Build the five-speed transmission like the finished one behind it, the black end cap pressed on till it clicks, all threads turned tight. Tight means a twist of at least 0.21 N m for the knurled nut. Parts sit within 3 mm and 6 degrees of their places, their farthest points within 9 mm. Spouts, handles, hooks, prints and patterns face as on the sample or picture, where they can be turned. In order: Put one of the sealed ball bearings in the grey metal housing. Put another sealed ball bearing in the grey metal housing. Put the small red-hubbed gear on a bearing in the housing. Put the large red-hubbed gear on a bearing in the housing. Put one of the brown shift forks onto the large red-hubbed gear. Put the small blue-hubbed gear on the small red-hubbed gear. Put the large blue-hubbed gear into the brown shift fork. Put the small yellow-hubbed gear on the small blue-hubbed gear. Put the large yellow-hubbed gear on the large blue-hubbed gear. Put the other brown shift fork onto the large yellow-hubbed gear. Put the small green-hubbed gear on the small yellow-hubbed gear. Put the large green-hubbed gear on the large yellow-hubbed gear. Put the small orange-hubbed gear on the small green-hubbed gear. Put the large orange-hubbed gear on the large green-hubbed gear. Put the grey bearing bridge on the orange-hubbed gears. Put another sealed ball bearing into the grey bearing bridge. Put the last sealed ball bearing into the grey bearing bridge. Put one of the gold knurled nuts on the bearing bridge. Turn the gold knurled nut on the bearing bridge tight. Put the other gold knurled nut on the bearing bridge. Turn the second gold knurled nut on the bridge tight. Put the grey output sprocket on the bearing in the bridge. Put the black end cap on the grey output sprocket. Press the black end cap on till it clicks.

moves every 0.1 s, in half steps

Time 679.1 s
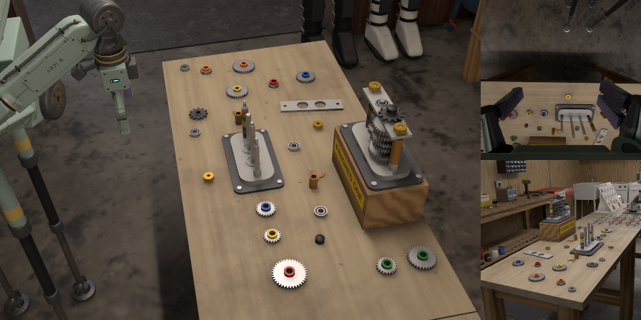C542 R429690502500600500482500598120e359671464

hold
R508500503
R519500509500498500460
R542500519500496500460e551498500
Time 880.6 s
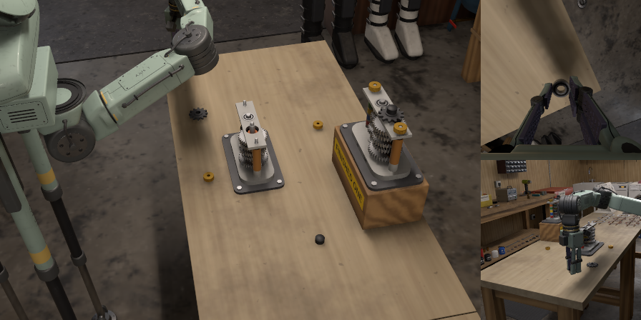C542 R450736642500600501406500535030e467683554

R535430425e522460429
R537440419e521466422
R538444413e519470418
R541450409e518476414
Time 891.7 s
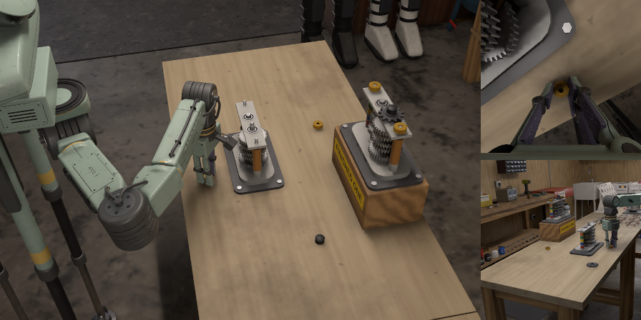C542 R470754520500600500457500410027e439701435

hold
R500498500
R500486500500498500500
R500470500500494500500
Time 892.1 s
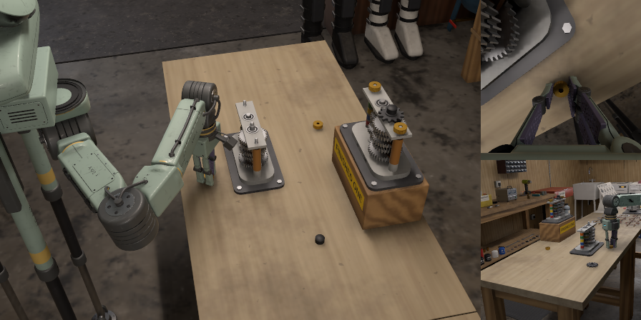C542 R470753520500600500458500409026e439701435

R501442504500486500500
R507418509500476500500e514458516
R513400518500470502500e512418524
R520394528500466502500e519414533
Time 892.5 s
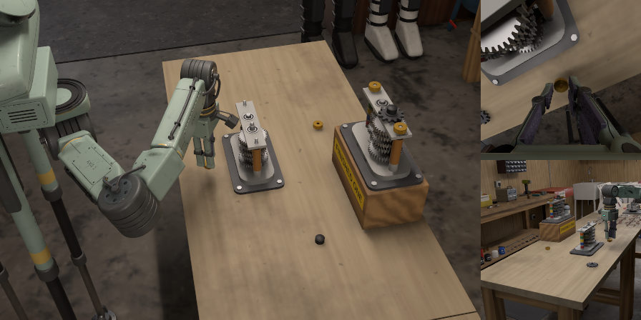C542 R471737522500600500472500404027e441691438

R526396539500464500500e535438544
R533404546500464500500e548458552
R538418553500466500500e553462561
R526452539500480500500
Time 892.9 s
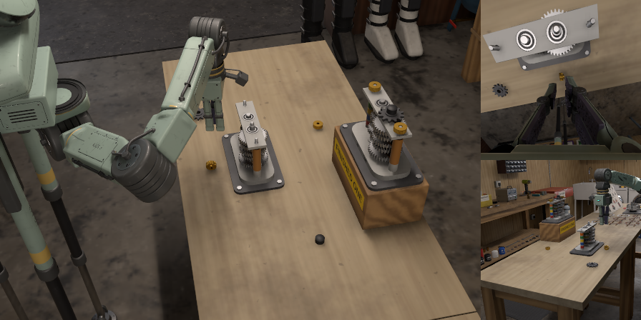C542 R478716531500600500497500400016e449680448

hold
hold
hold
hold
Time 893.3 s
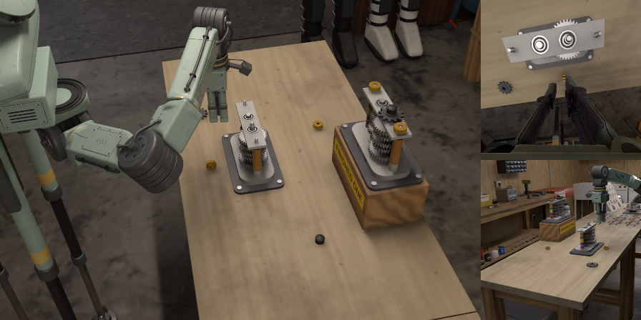C542 R479714533500600500500500400016e451679451

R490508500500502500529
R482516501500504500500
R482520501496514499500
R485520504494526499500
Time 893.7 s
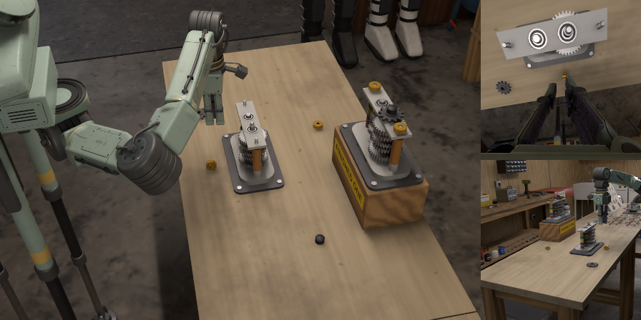C542 R476717533500600499495499400016e451679450

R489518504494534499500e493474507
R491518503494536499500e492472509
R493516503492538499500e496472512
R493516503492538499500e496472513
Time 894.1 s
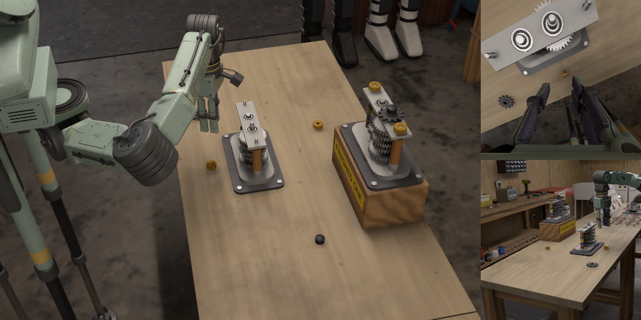C542 R474721534500600494470494405044e449673452

R495516503492538497500
R495514503492538497500e506490511
R497514504493538495500e518508513
R497514504493538495500
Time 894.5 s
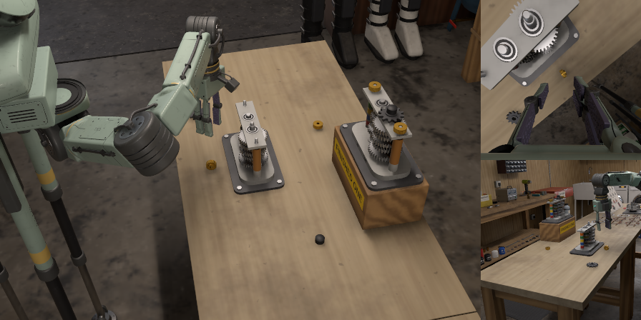C542 R473724534500599488445490417045e451671455

R497514504493538495500
R495514503493538495500e510494514
R495514503493536495500e518510513
R498516502493538493500
